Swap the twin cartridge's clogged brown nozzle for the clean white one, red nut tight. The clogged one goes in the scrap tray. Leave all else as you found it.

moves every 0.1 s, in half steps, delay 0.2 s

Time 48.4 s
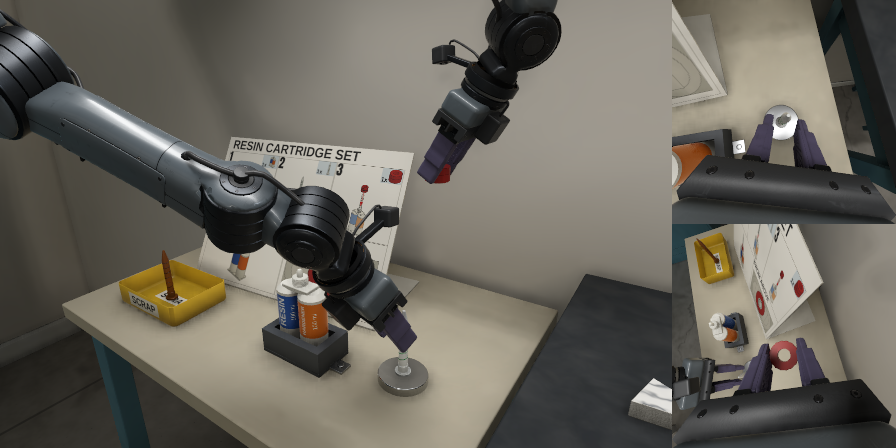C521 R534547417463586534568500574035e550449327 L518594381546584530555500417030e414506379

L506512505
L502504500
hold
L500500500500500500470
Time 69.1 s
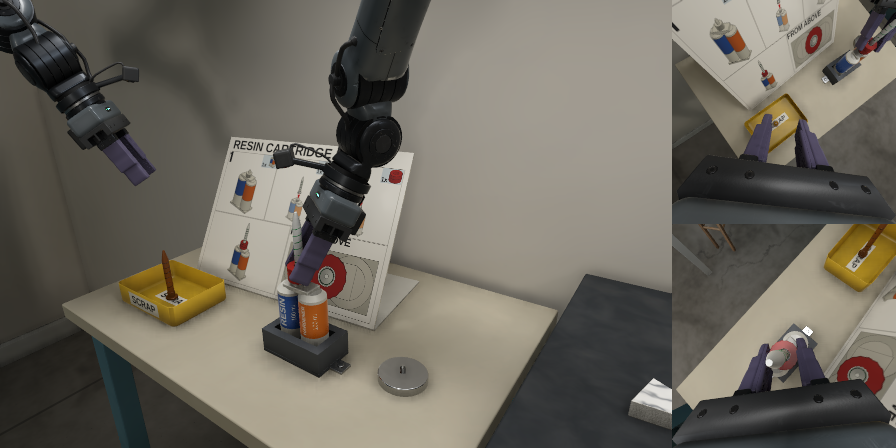C521 R483577398451586488477500597035e523462350 L417550439550586507513500401034e319459410

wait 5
R502498502500514500500
R500498502500532500500
R502498502500560500500
R502498504500584500500
R503498506500600500500
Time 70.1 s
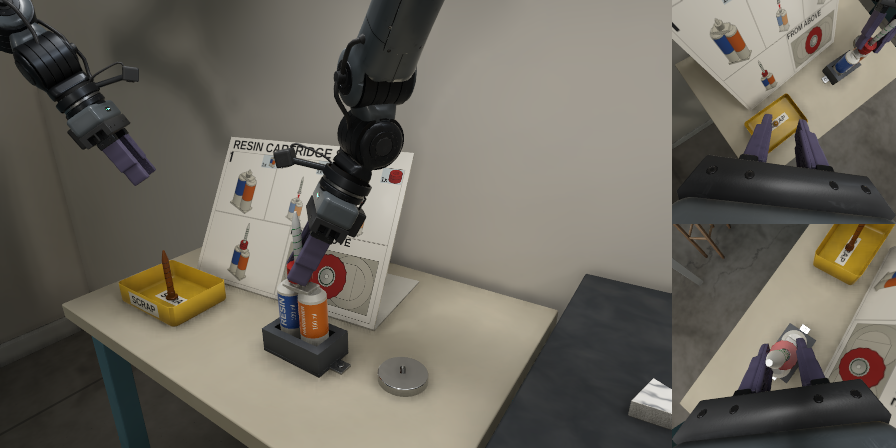C521 R483577398450587501502500600035e531464343 L417550439550586507513500401034e318458410

R503498506500608500500
R506498505500610500500
R506498505502610502500
R506500503500610502500
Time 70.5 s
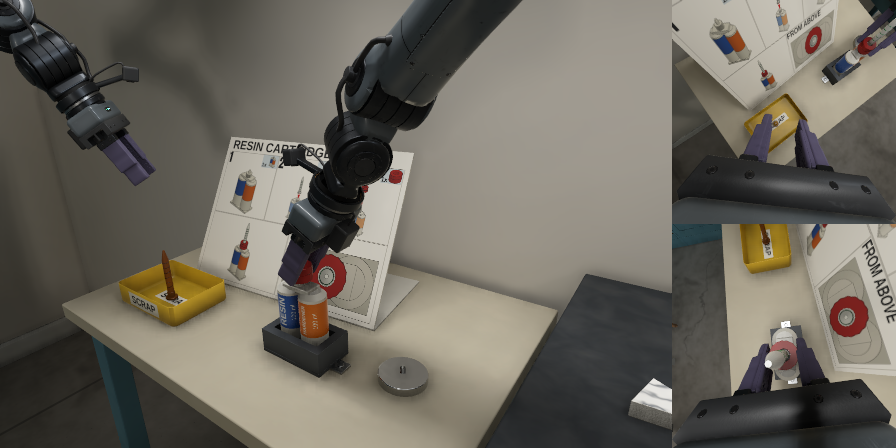C521 R483577399470587540580500560035e541474322 L417550439550586507513500401034e318458410

R506500503500610500500
R506500501500610500500
R506500499500610500500
R504500498500610500500
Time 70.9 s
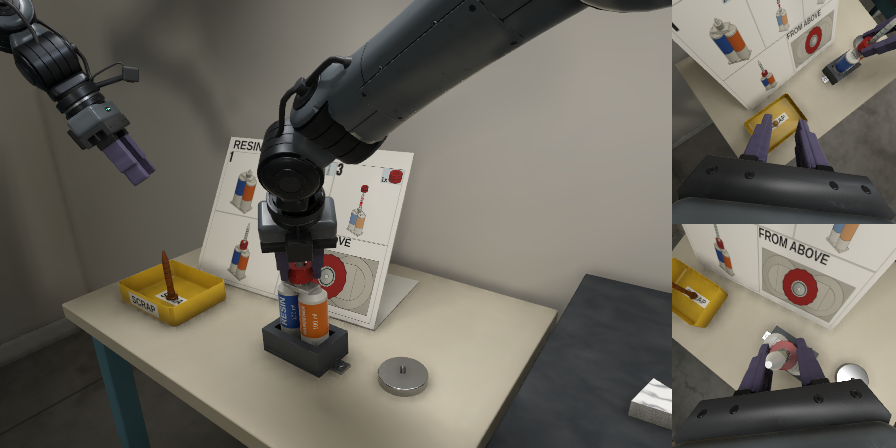C521 R485577400510587549598501479035e535487313 L417550439550587507513500401034e319459410

R504500498500608498500
R502500496500608498500
R502500496500610500500
R501500494500610500500
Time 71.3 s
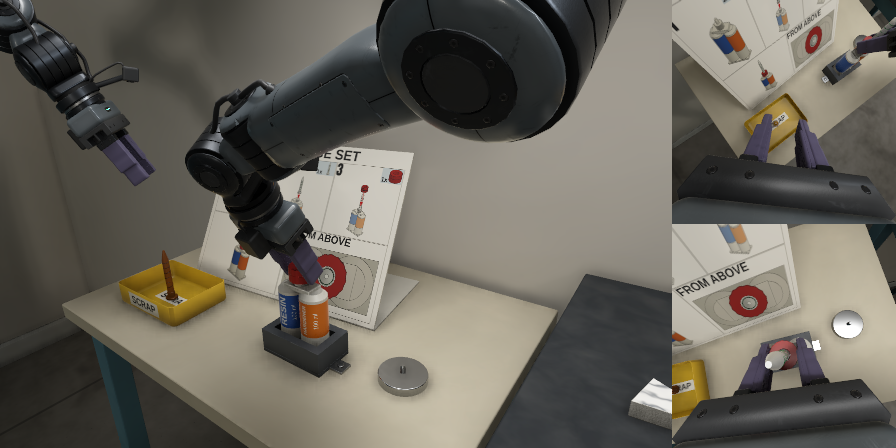C521 R486577399540587529559500419035e514502314 L417550439550587507513500401034e319459410

R499500494500608498500
R497500494500602498500
R496500496500592500500
R496500498500568500500
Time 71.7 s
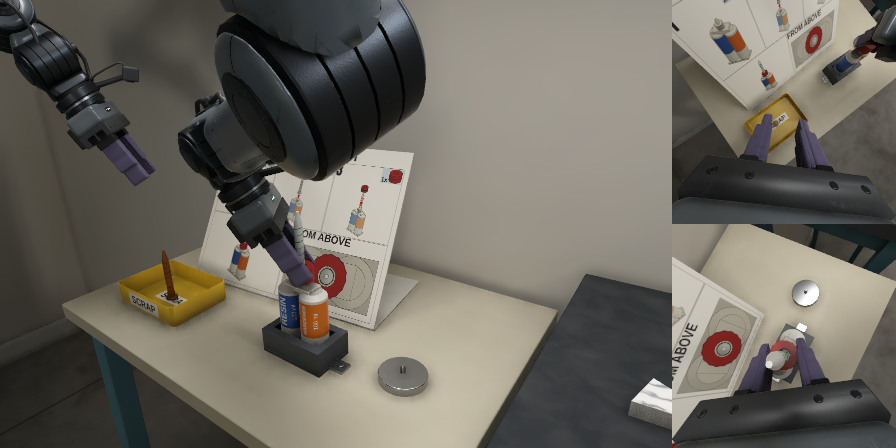C521 R486577398549587489480500402035e493505323 L417550439550587507513500401034e319459410

R496500498500540500510
R498500498502518500500
hold
R500500500500500500500
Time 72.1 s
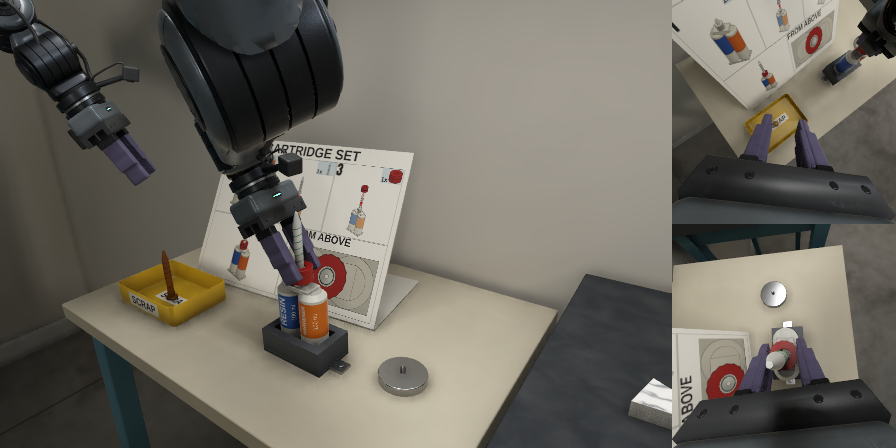C521 R486577397542587473446500416038e487503329 L417550439550586507513500401034e319459410

R500500502500498500500
R500498504500486500500
R500500502500468500500
R502500502500440500500
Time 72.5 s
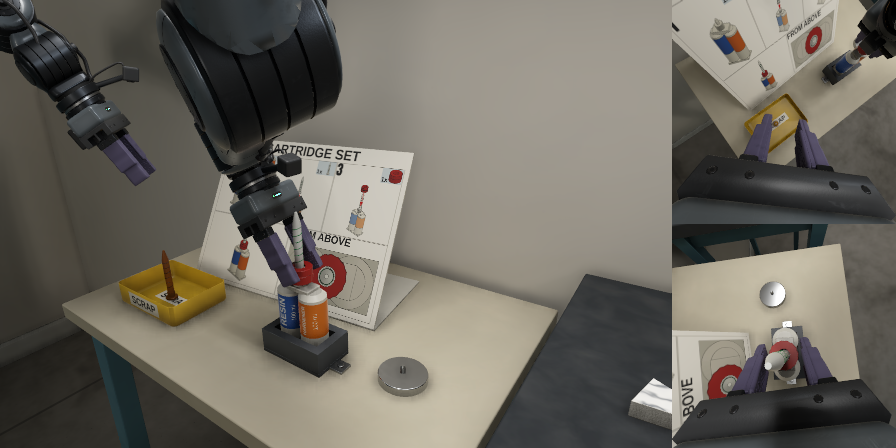C521 R486577398544587476453500412045e487503328 L417550439550586507513500401034e319459410

R504500504500416500500
R504500504500402500500
R501500506500394500500
R499500506500392500500e596482457
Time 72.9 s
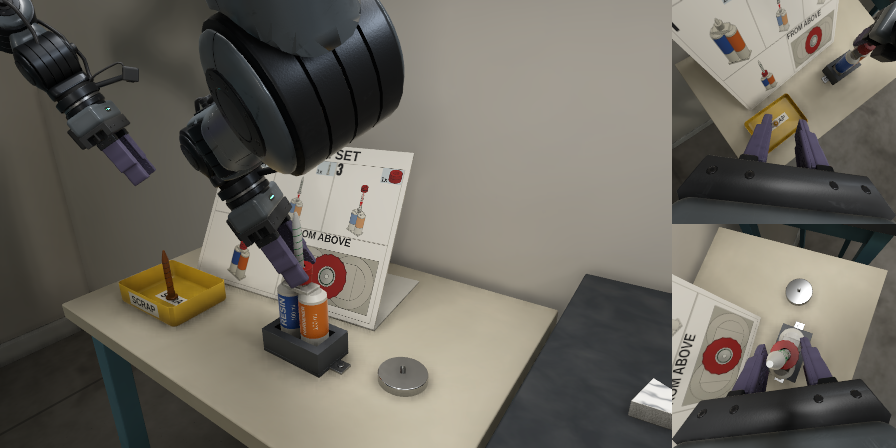C521 R486577398550586504507500400045e500505320 L417550439550586507513500401034e319458410

R497500506500392500500
R495500506500390502500
R497500506500390502500
R498500504500390500500
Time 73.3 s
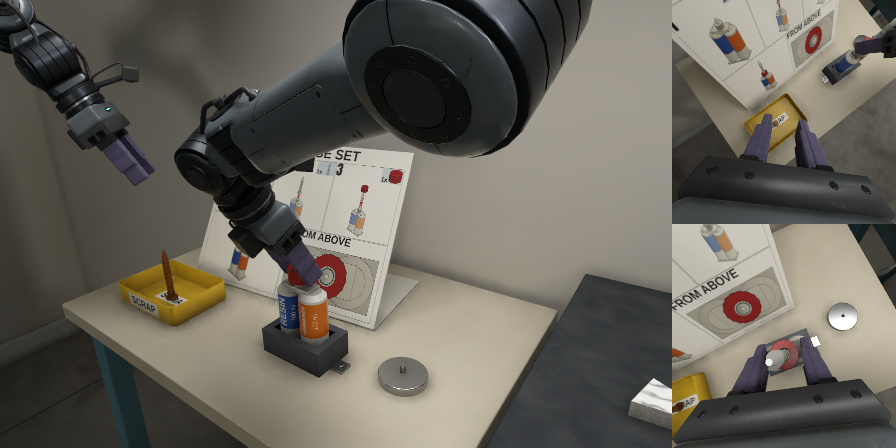C521 R485577399531586540579500439045e522498313 L417550439550586507513500401034e319458410

R496500504500390500500e575428509
R494498503500390502500
R494498501500390502500
R498498502500390502500
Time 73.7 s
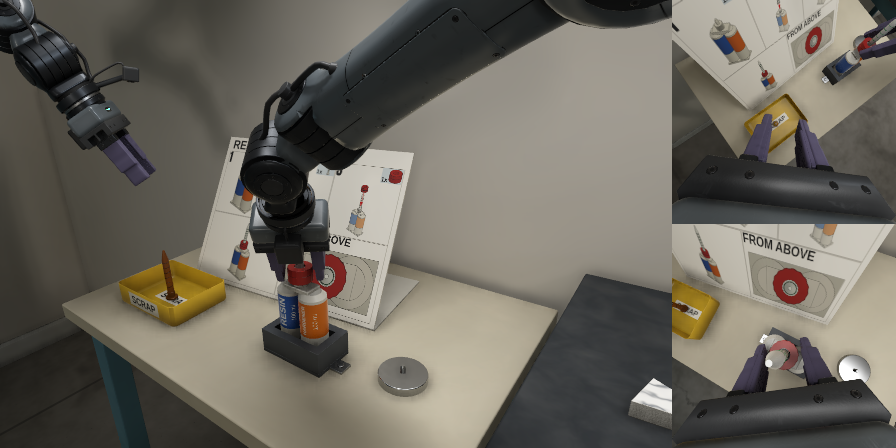C521 R484577399491587549598499518045e539482315 L417550439550586507513500401034e319459410

R496498502500390502500
R496496500500390500500
R498496500500392500500
R498498500500398500500
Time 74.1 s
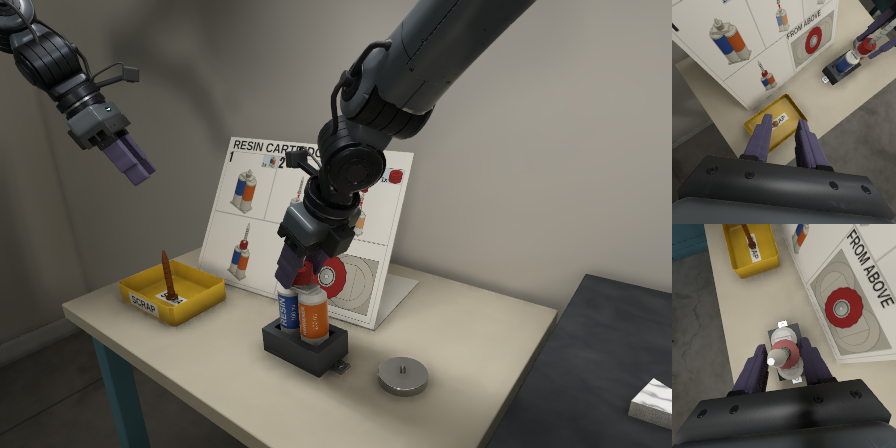C521 R483577398458587526551500586045e540470328 L417550439550586507513500401034e319459410

R498498502500406500500
R500498502500430500500
R502496502500458500460
R502498500498480500460
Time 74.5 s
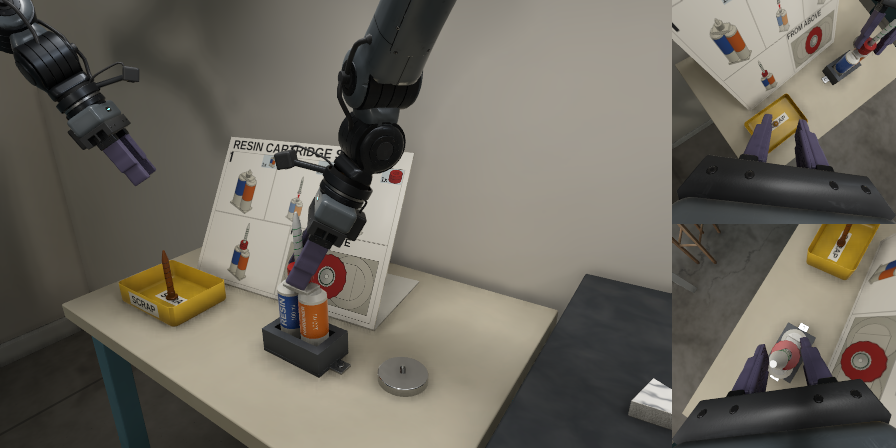C521 R483577398450587493486499599045e526463347 L417550439550587507513501401034e319459410

R500500502500494500460
R498500502500500500500
hold
R500500502500500500464
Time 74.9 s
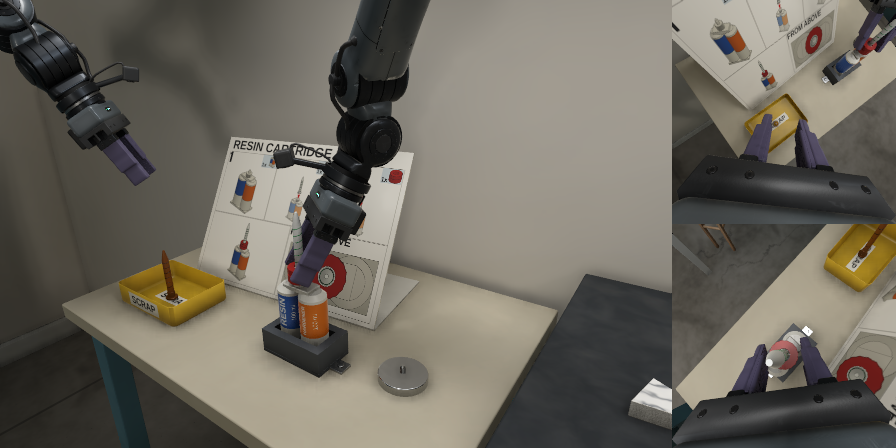C521 R483577398451587488477500597035e523462350 L417550439550586507513500401034e319459410

hold
hold
R500500502500516500500
R500500502500534500500
R500502502502558500500
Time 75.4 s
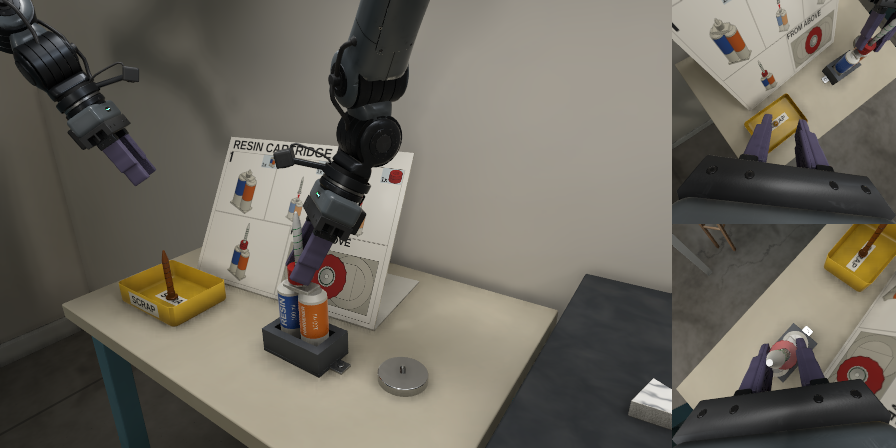C521 R483577398451587490481500598034e524462349 L417550439550586507513500401034e319458410

R500502504500584500500
R501502506500600500500
R503502506500606500500
R503500506500610500500
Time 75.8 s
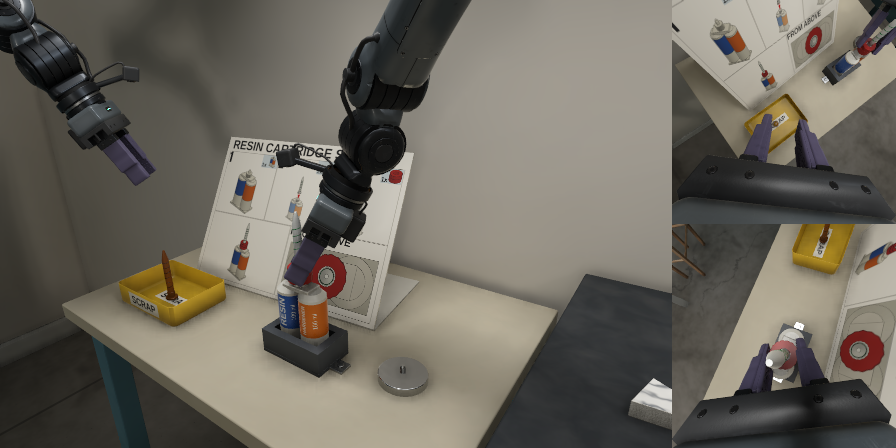C521 R483577399452587515530500596034e538469332 L418550439550586507513500401034e319458410

R504500504500610500500
R506502505500610502500
R506502505502610502500
R504502502500610500500
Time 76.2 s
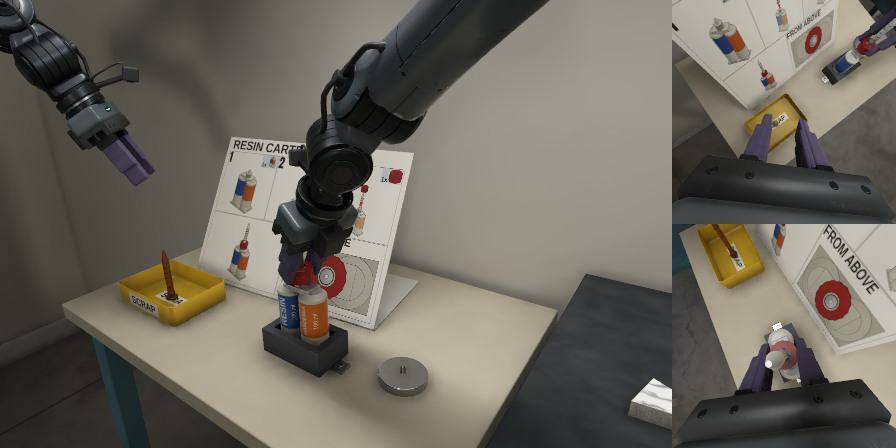C521 R484577400484587547595500532034e540480316 L417550439550586507513500401034e318458410

R504502500500610500500
R506502501502608500500
R504502498502608500500
R504502498502610500500
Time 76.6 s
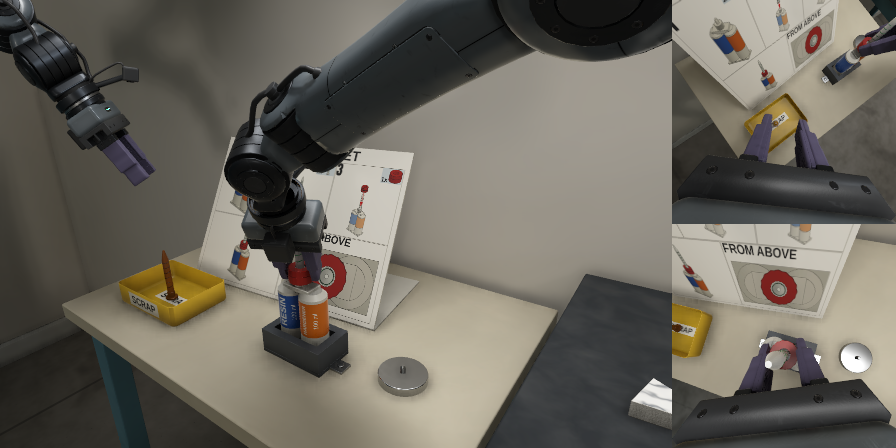C521 R485577400525587543587500450034e526495313 L417550439550587507513500401034e319459410

R504502496502610500500
R502502496502610500500
R500502496502608500500
R500502496502600500500
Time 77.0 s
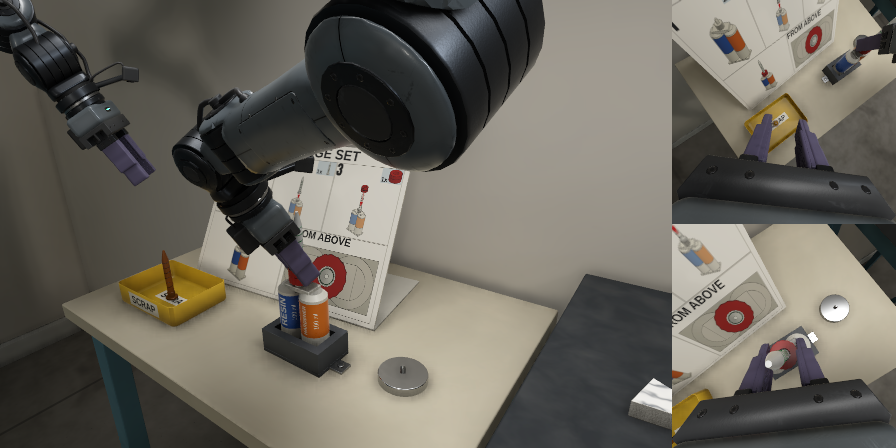C521 R486577399548586515530500404034e503505318 L417550439550587507513500401034e319459410

R498502496502590500500
R498502498502568500500
R498502498502542502511
R500502500502518502500
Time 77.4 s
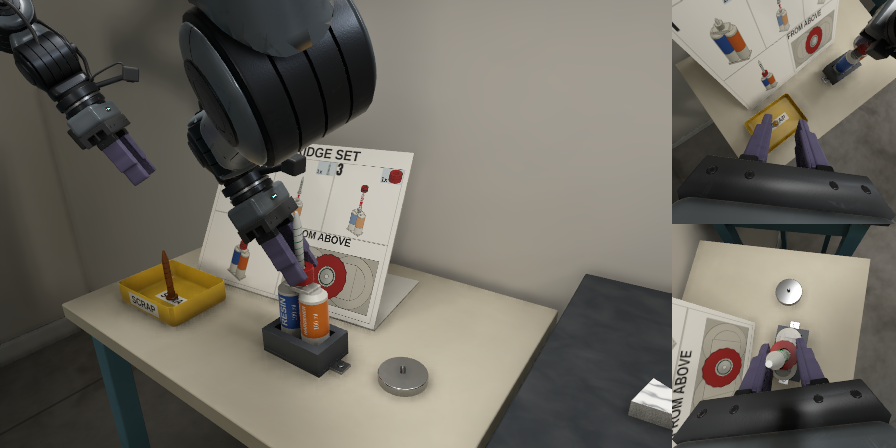C521 R486577397545586476453500412034e488503328 L417550439550586507513501401034e319459410

hold
hold
R500500502500496500500
R500500502500486500500
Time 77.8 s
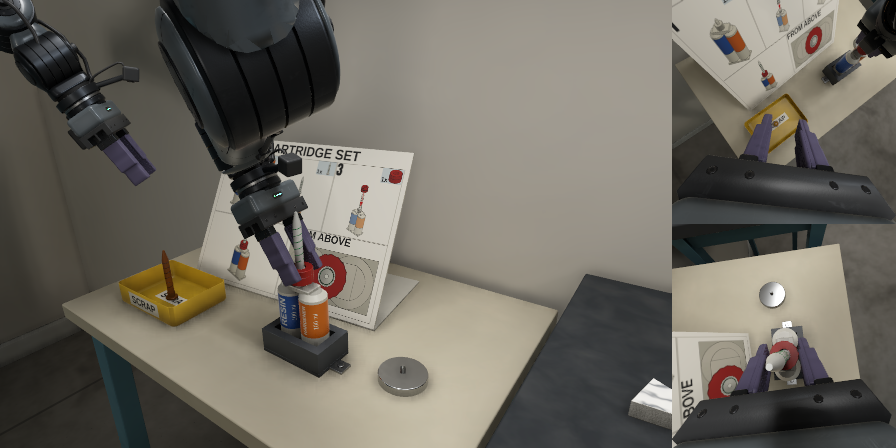C521 R486577397542587473446500416045e486502329 L417550439550586507513500401034e319459410

R500500504500468500500
R502500504500440500500
R504500504502416500500
R502500504500402500500
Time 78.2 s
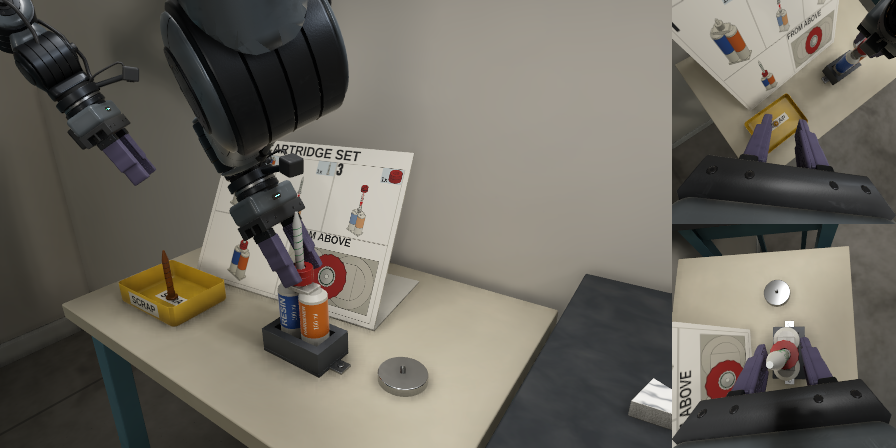C521 R486577398546586481462500408045e491504325 L417550439550586507513500401034e319458410

R499500506500394500500
R499500508500390500500e600484457
R500500504500390500500
R496500504500390502500
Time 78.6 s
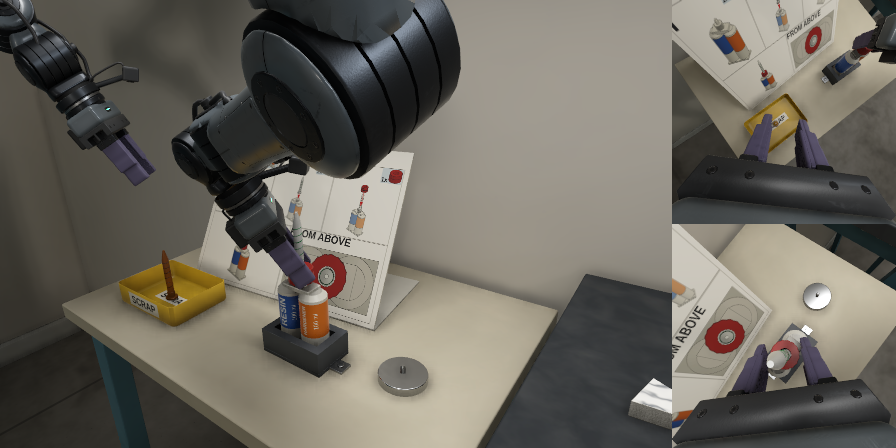C521 R486577399545586524547500412045e510503315 L417550439550586507513500401034e318458410

R495500506500392502500
R495500506500392500500e590426506
R496500504500390500500
R494500501500390502500
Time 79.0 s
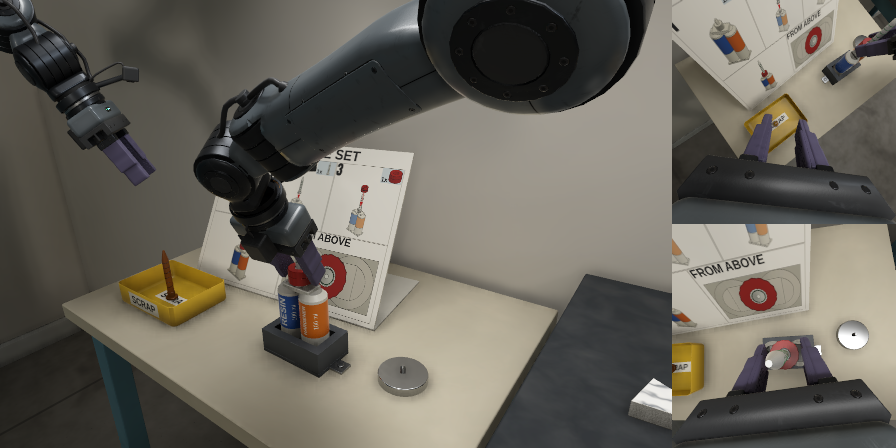C521 R485577400518586547594499466045e532489314 L417550439550586507513500401034e318458410

R494498501500390502500
R496498502500390502500
R496498502500390502500
R496498502500390500500
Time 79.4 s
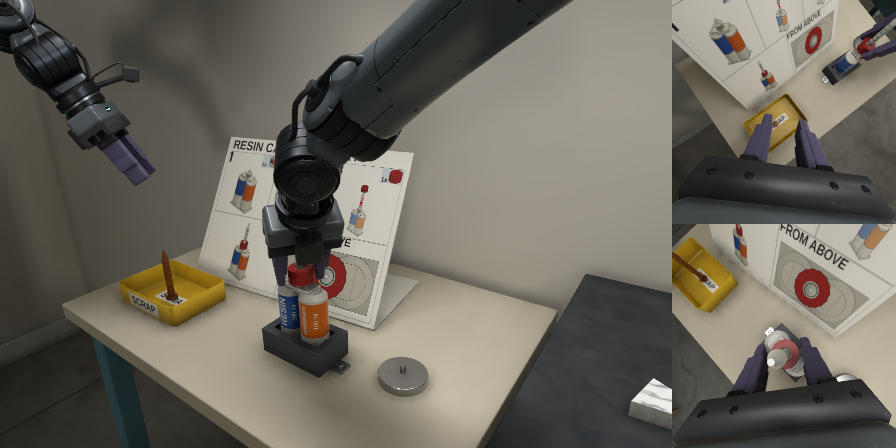C521 R483578399477587544588499548045e541475320 L417550439550586507513500401034e318459410

R498498500500390500500
R498498500500396502500
R500496500500406502500
R500496502500430500500
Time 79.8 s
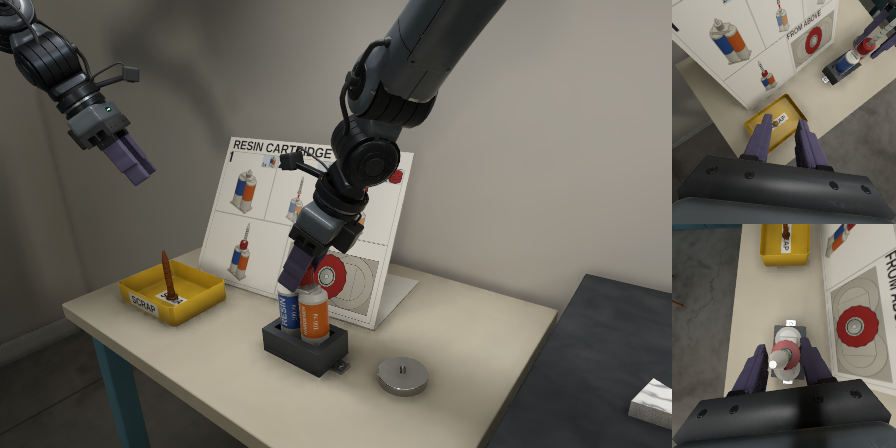C521 R483578398452587512523500597045e534465339 L417550439550586507513500401034e319459410

R500496504500458498460
R500500502500480498460
R500500502500494500460
hold
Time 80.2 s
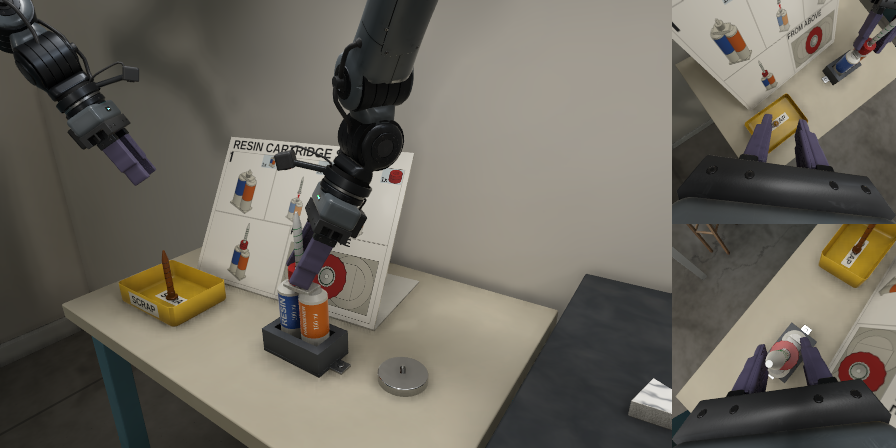C521 R483577398451587489478500598045e523462350 L417550439550587507513500401034e319459410

R500500502500500500464
hold
hold
hold
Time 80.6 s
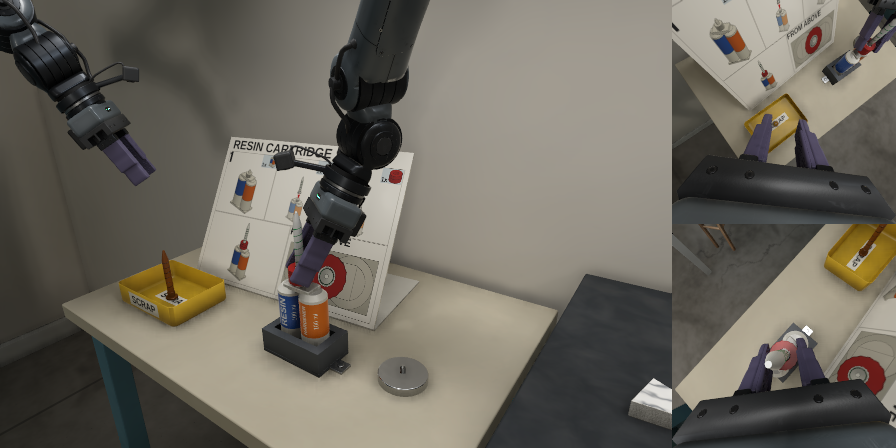C521 R483577398451586488477500597035e522462351 L417550439550586507513500401034e319459410

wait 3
R500502502
hold
hold
R498502502500514500500
R498502502500530500500
R500504504502556498500
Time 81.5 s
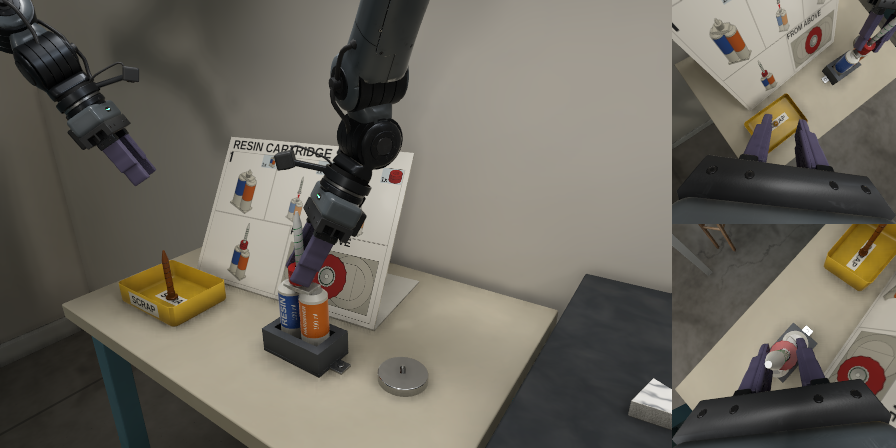C521 R483577398451586489478500598035e523462350 L417550439550586507513500401034e319459410

R499504506500580500500
R501502506500594500500
R501502506500602500500
R503502506500608500500
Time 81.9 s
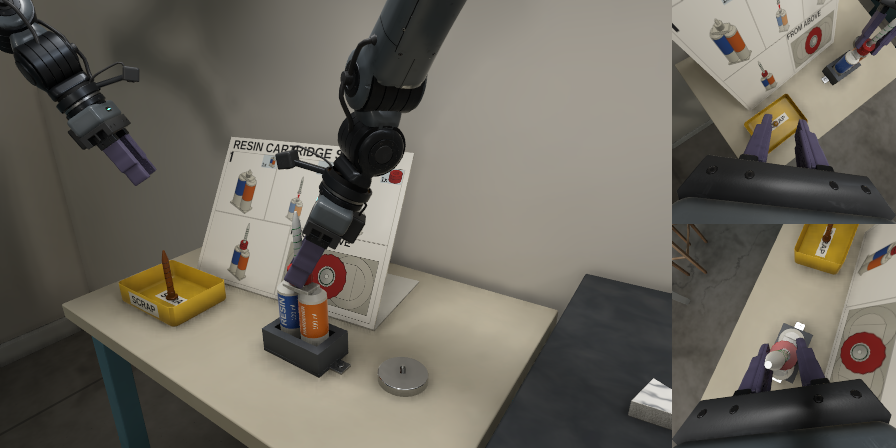C521 R483577399452587513526500597035e537468334 L418550439550586507513500401034e319459410

R505502507500608502500
R505502507502606502500
R506502505502606500500
R506502505500606500500
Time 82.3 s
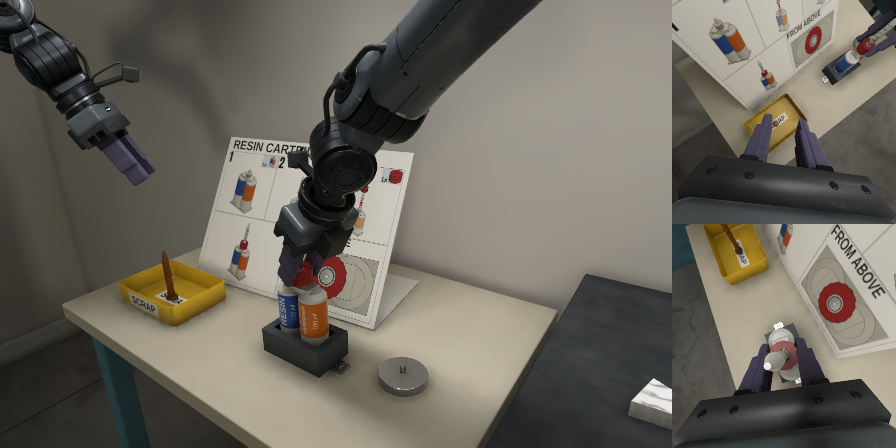C521 R484577400476587544588500548035e540479317 L417550439550586507513500401034e318458410

R506502505500606502500
R506502503502606500500
R506502501502604500500
R504502500502596500500
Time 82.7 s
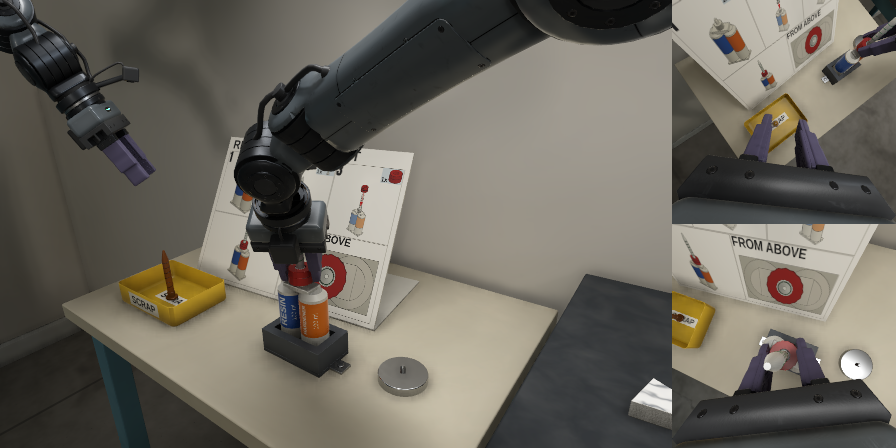C521 R485578400516587547595500469035e528493314 L417550439550586507513500401034e319459410

R502504498502586500500
R502504498502566500500
R502504500502546500500
R502504500502538500500
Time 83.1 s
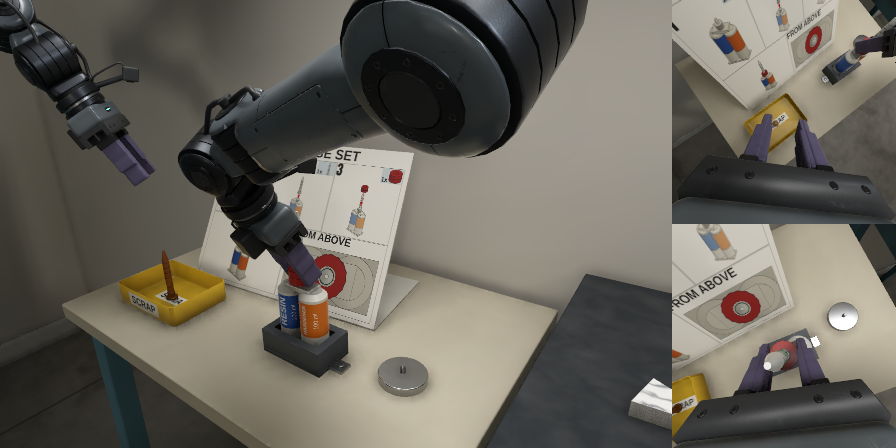C521 R486578399543587526553499415035e511503315 L417550439550587507513500401034e319459410

R502504500502536500500
R500504500502534500500
R502504500502532500500
R502504500502532500500
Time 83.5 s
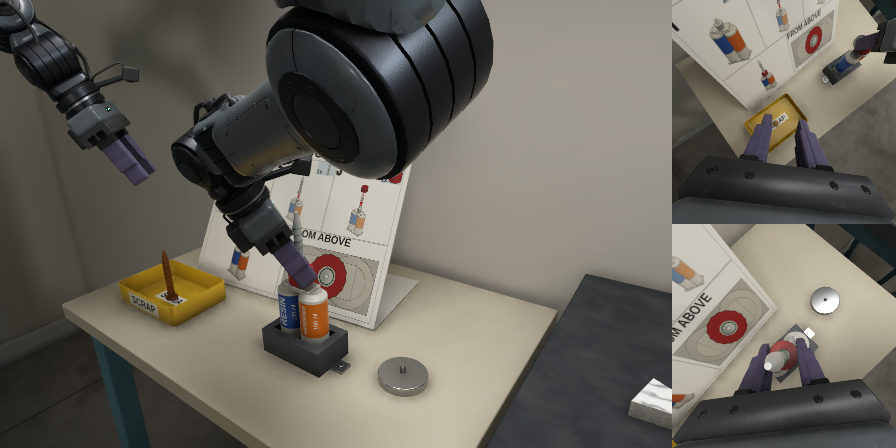C521 R486578399549586512525499403035e503505318 L417550439550586507513500401034e319459410

R502504500502534500500
R502504500502532500500
R502504502502528500500
R502504502502518500500
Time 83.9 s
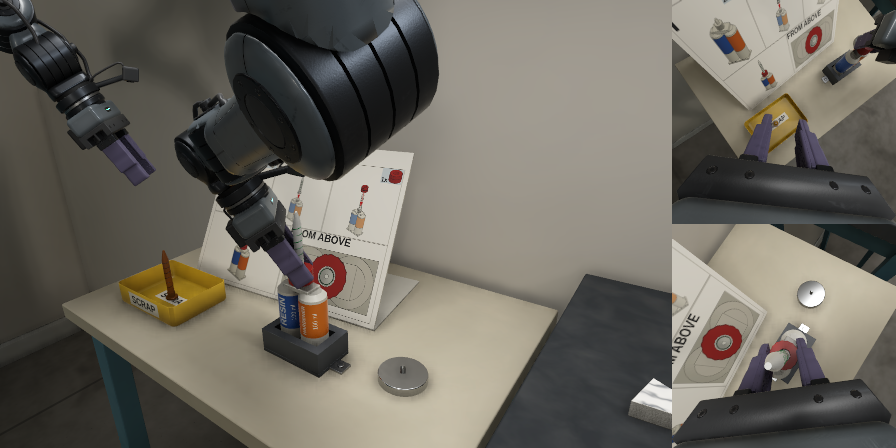C521 R486578398550586500502499400035e497505321 L417550439550586507513500401034e319459410

hold
hold
R500504502502504500517
hold
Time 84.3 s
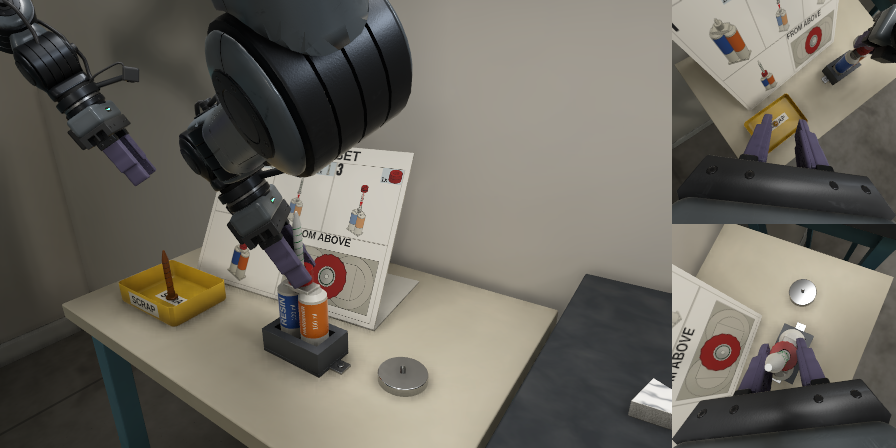C521 R486578398550586496494499400035e496505322 L418550439550586507513500401034e319459410

hold
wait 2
R500500502
R498494502500498500500
R494488501500492500500
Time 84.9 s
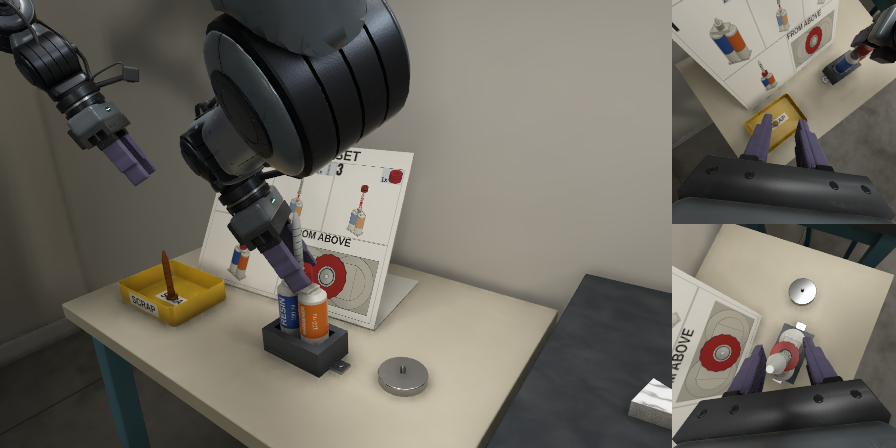C521 R486578398550586496492500400052e496505322 L417550439550586507513500401034e318459410

R486476500500484500500
R478460499500472500500
R468446494500462500500
R463432486500454500500
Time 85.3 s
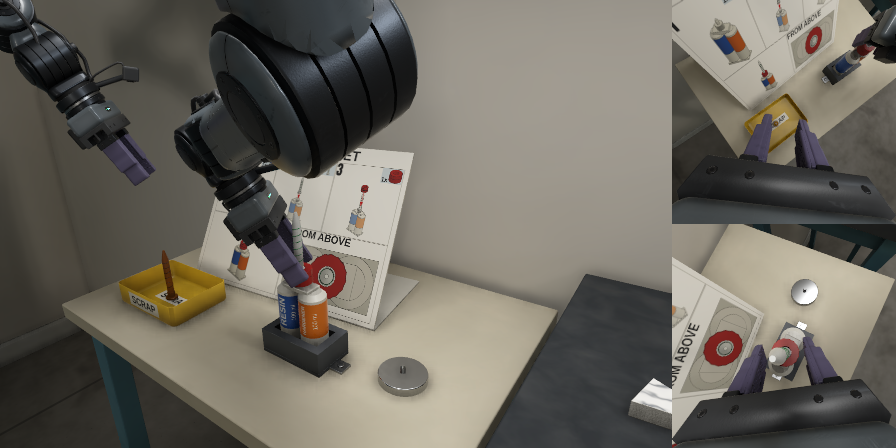C521 R484574399550587501502500400052e499505320 L417550439550586507513500401034e318458410

R462426478500448500500
R465426470500446500500
R472432467500450500500e537500458
R480442467498458500500e531500461
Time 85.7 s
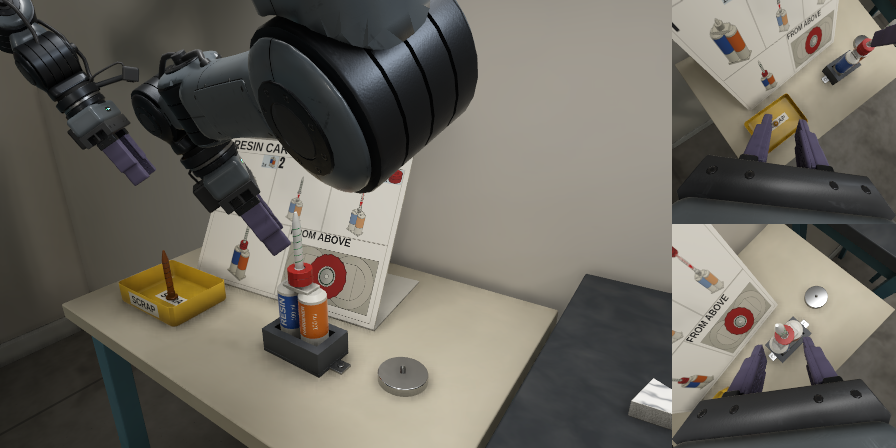C521 R475556394545586522543501410052e506506312 L417550439550586507513500401034e318458410

R487458472498470500500e518502468
R492472481500482500500
R497484492500490500500
hold
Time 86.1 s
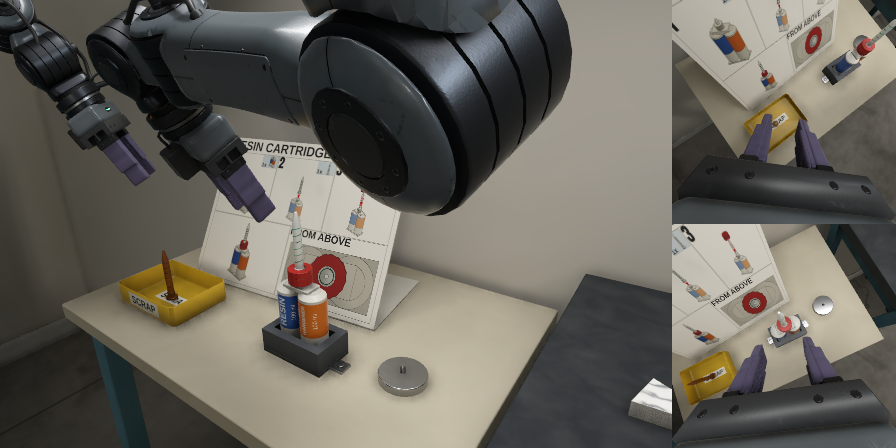C521 R472547388539587531562500422052e511506305 L417550439550586507513500401034e318458410

R500500500
hold
hold
hold
